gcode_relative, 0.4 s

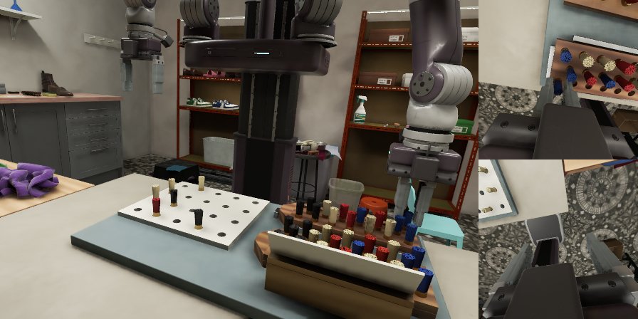R 318 -200 249, 0 0 -100, 0 -100 0, 94. L 372 455 66, 0 -1 -100, 1 -100 1, 19. Base. Camera 915 362 270, -88 -39 -25, -42 91 6

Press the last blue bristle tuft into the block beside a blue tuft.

T1 G91 G1 X-0.1 Y-0.2 Z0.0
T2 G91 G1 X0.7 Y0.0 Z26.3 A0.3 B0.0 C0.0 S0.4
